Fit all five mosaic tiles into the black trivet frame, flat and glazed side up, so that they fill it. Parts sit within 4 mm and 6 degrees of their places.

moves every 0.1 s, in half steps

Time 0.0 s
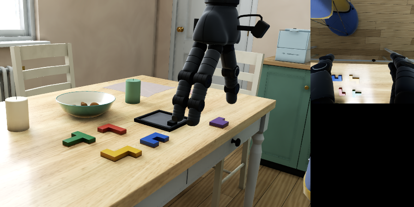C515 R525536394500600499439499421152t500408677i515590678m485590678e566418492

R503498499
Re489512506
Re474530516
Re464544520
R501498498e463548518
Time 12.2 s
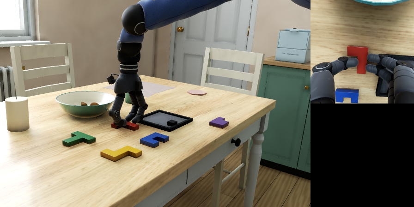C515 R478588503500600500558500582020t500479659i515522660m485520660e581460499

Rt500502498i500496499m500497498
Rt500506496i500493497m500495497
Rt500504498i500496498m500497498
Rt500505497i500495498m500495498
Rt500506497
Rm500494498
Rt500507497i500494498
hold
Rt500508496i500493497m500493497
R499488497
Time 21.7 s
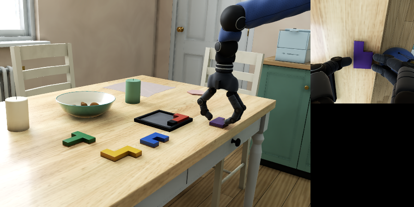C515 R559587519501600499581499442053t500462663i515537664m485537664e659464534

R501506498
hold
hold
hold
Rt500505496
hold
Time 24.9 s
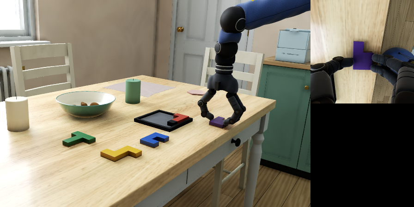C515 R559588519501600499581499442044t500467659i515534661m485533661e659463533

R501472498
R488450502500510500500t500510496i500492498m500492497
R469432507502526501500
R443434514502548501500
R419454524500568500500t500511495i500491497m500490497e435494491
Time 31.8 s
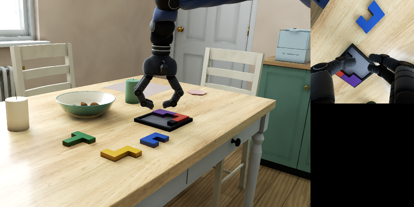C515 R502572500500600501400500498029t500473659i515525660m485525660e608463519

R483500386500578500500
R484504388498578499500
R485516402498570499500e459518484
R487530419498558499500e462490472
R493534446500538500500e472482474
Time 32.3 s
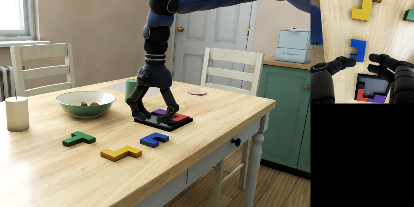C515 R499576477500600500415500552029t500473659i515525660m485525660e597465514

R497530475e486490486
R500520494499504502500e497498497
hold
hold
hold
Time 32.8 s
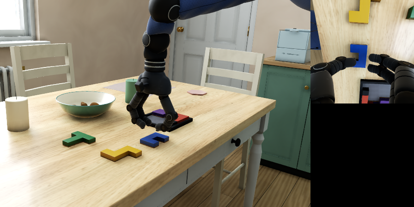C515 R498581474500600500419500559029t500473659i515525660m485525660e595463511

hold
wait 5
R501508498
R500516500
R500526500
R499528497
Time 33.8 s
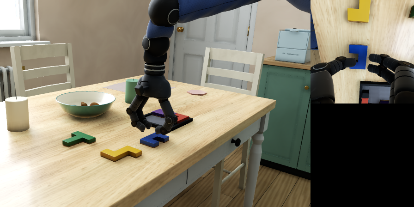C515 R498584475500600500419500559029t500473659i515525660m485525660e595466512

R499524497
R499514497
R501506498
hold
hold
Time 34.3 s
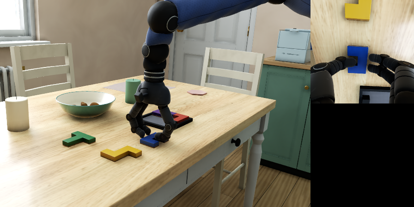C515 R498588475500600500419500559029t500473659i515525660m485525660e594468513

hold
Rt500503500i500495500m500495500
hold
Rt500503500i500495500m500495500
Rt500503500i500495500m500495500
Rt500504500i500495500m500495500
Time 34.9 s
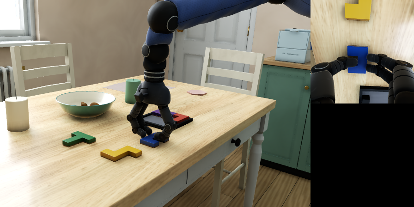C515 R498588474500600500419500559020t500477659i515519660m485519660e594468513

Rt500504500i500495500m500495500
Rt500501499i500498499m500499499
Rt500505496i500496497m500496497
Rt500508494i500493495m500493495
Rt500510495i500492496m500492496
Rt500511495i500491496m500491496
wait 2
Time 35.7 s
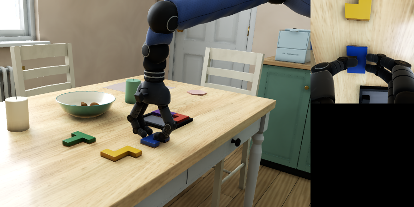C515 R498588474500600500419500559018t500477659i515518660m485518660e594468513

R499480497
R499458502e507476494
R499434525e517462494
R496426554e524462499
R493444583e524478505
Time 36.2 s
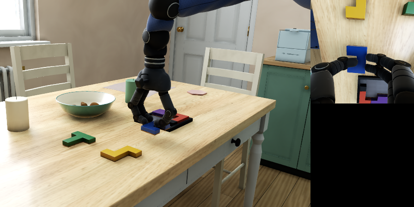C515 R498579478500600500419499559018t500477660i515518660m485518660e597461512

R492470602e519492507
R493488611e513504510
R491494610e509510510
R491498610e502512507
R491502608e496514505
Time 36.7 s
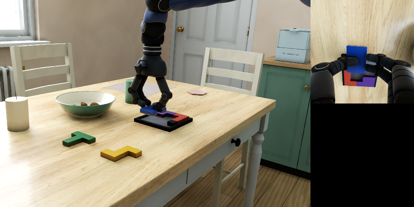C515 R496573509500600499419500559018t500477660i515518660m485518660e602461514

R493510594e491520505
R495520573e489526506
R497526540e490522504
R499522513502500501500e491520505
R499512497
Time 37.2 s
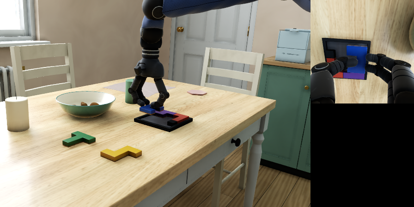C515 R495578525500600499419500559018t500477660i515518660m485518660e600465516

hold
R499498497
hold
hold
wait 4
R496500499499500497500
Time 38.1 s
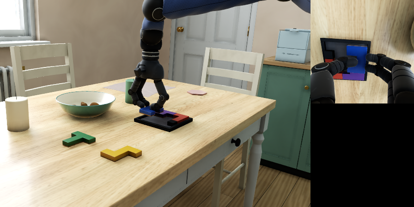C515 R494580525500600500419500559018t500477660i515518660m485518660e600466516

R494504498497500497500
R494508498
R499510497t500511493m500492497
R501508498
R501506498
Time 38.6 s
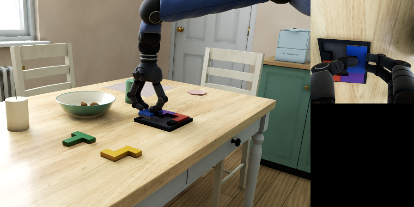C515 R494582525501600499419502559018t500477660i515518660m485518660e598468516

R501508498
R501510498
R500510496
R500510496
R500506496
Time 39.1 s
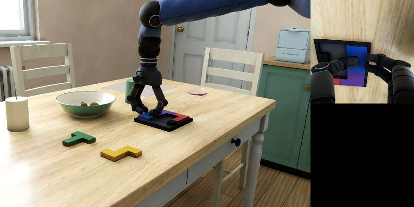C515 R494586525501600499419502559018t500477660i515518660m485518661e598470516

R501504498
hold
hold
hold
Rt500506496i500496498m500496498
Rt500499500i500499500m500499500
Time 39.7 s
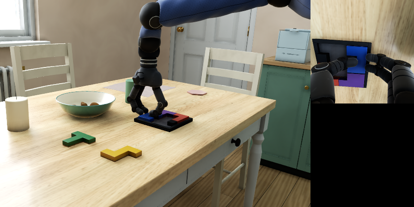C515 R494586525501600499419502559018t500477660i515518661m485518661e598470517

Rt500498500i500502500m500502500
Rt500497500i500503500m500503500
Rt500496500i500506500m500507500
Rt500498500m500505500
Rt500500499
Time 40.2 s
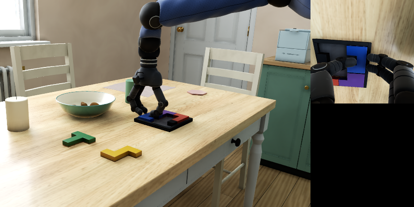C515 R494586525501600499419502559027t500473659i515522661m485523661e598470517

Rt500501499
Rm500500499
Rt500501500
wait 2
R499478497
R498456495
R485430479e488464476
